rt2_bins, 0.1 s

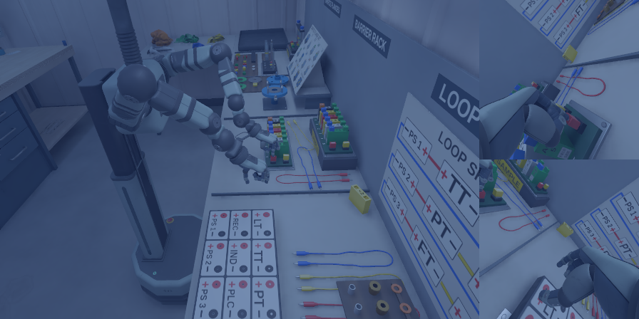R 496 -322 147, 0 0 -100, 100 -1 0, 34, tips 13 7 104, 13 71 105, 5 37 62, -8 33 56. L 567 -53 63, 24 -9 -97, -93 28 -26, 0, tips 18 -37 68, 15 -39 104, 5 -37 62, -8 -34 55. Base. Camera 505 -1077 796, -7 80 -59, 100 3 -7

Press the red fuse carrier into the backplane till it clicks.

0 127 128 128 128 128 128 148 128 128 128 128 128 128 128 128 128 128 128 128 128 127 133 128 128 128 255 128 128 128 129 130 127 128 128 128 128 128 128 128 128 128
